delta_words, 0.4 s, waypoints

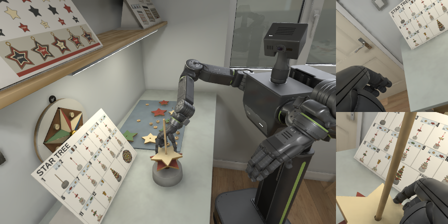R -36 578 672, 3 91 -42, -100 -1 -9, 47, tips 13 -1 105, 13 79 106, 6 37 53, -9 36 47, -18 35 43. L 223 359 345, 0 100 0, 99 0 15, 81, tips 13 10 103, 18 -89 104, 3 -90 105, -11 -90 102, -24 -88 86. Base. Camera 704, -2 49 87, 100 5 0

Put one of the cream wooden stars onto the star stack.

R left 1 down 6 tipaway 0 close 15t500514501i500486501m500500501r500500500l500500500 L right 0 B500500500
